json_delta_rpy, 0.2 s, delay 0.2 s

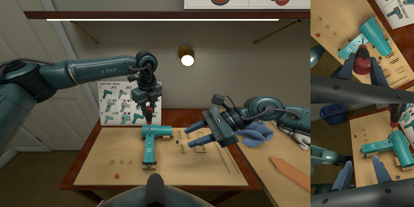R 326 -120 979, 1 77 -64, 100 0 0, 42. L 451 30 983, 0 0 -100, 62 -79 0, 31. Base. Head 0 38. Camera 115 0 1290, 79 0 -61, 0 -100 0

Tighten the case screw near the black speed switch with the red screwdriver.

{"left": {"position": {"x": 1.1, "y": 0.7, "z": 0.0}, "rotation": {"roll": -0.1, "pitch": -0.4, "yaw": -25.0}, "grip": 0.00}}
